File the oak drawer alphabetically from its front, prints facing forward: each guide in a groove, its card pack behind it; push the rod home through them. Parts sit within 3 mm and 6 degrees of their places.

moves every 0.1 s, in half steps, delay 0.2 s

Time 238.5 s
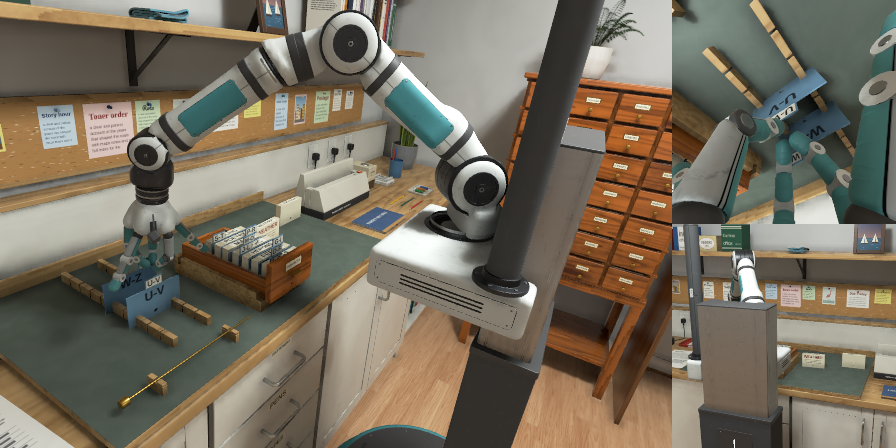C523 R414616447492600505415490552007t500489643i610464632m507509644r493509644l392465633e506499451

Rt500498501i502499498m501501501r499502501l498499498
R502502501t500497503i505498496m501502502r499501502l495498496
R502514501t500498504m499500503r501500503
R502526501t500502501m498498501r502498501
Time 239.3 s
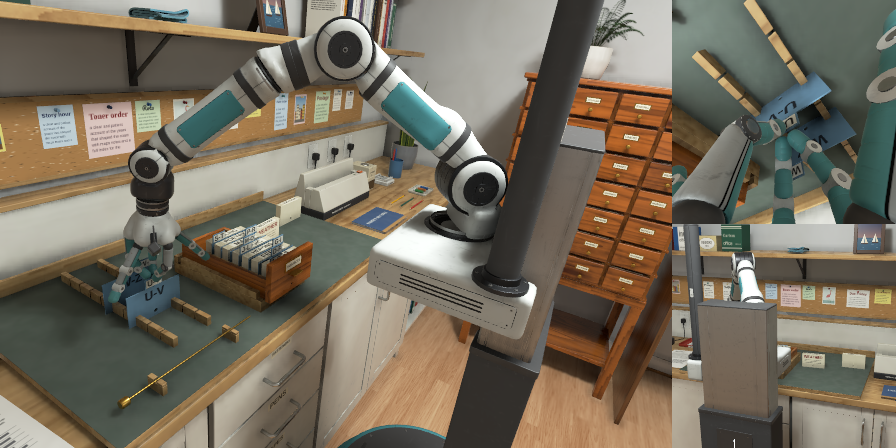C523 R414622447491600505415490551005t500490647i612463629m507509647r493508647l388463629e504501450

Rt500511493i498501502m492491492r509489490l502501502
Rt500522483i494502505m486482482r515481480l506502505
Rt500529474m482477473r520476472
R502494501t500527477i494502505m482478476r519476475l506502505
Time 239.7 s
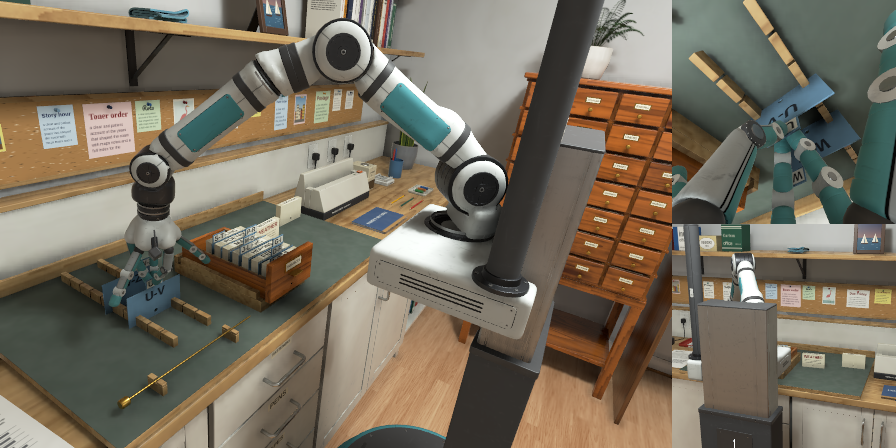C523 R415624447491599505415490551000t500493647i612464630m506506649r494505650l388464630e503502450

R502476501t500526479i494502505m482476478r520474478l506502505
R502454501i494502505l506502505
R504426501i494502504m482476478l506502504
R505406503i494502504r520473476l506502504
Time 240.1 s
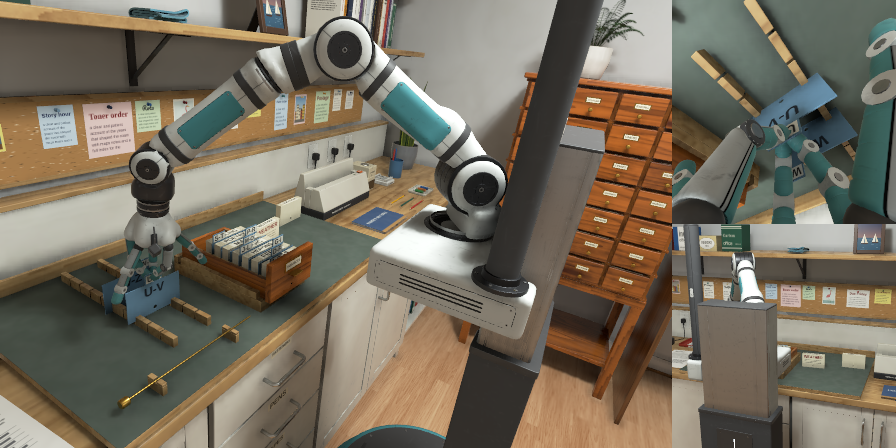C523 R414620448491599505415490551000t500495644i604466636m506507647r495506649l396466636e504501450

R507398515502500499500i493502504m481476477l506502504
R512402534i493502504l507502504
R522422560504500501500i493502504l506502504
R531446583506500500500i494502503
